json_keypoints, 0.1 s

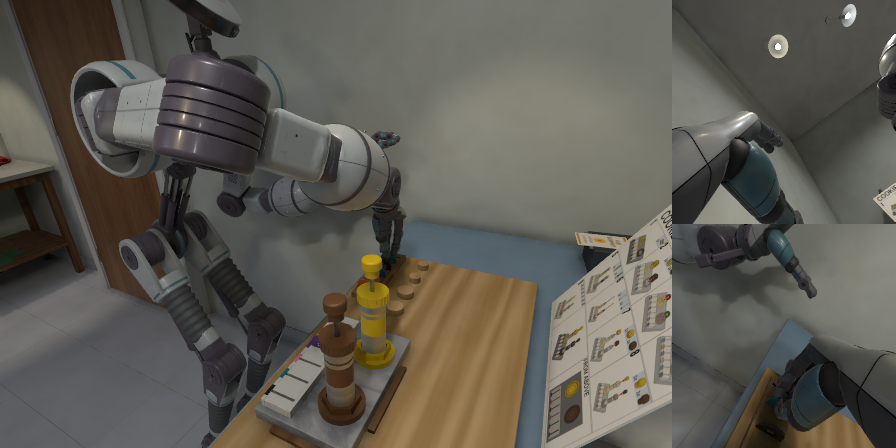R 535 144 65, 0 0 -100, -1 100 0, 0, tips 21 48 152, 33 67 154, 9 66 154. L 477 313 249, 100 -1 -2, -2 9 -100, 119, tips 21 14 152, 30 -130 154, 6 -130 154. Base. Camera 876 -690 543, -47 79 -40, 87 49 -5
{"right": {"points": [535.7, 144.5, 185.0, 535.5, 134.0, 65.0, 535.4, 154.0, 64.9], "thumb": [21.3, 48.5, 152.1], "index": [33.3, 66.7, 154.1], "middle": [8.9, 66.2, 154.1]}, "left": {"points": [357.2, 314.0, 250.7, 476.1, 319.1, 179.5, 478.3, 307.1, 317.9], "thumb": [21.4, 13.6, 151.9], "index": [29.9, -129.7, 153.6], "middle": [5.8, -130.2, 154.5]}, "base": [0.0, 0.0, 0.000]}

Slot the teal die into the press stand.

{"right": {"points": [536.3, 137.9, 215.7, 536.2, 127.0, 95.8, 536.1, 147.6, 95.7], "thumb": [24.2, 68.8, 144.0], "index": [31.6, 57.5, 150.6], "middle": [8.0, 56.4, 149.2]}, "left": {"points": [357.1, 313.9, 250.9, 475.9, 319.1, 179.7, 478.1, 307.0, 318.2], "thumb": [21.4, 13.5, 151.9], "index": [29.9, -129.6, 153.6], "middle": [5.8, -130.1, 154.5]}}
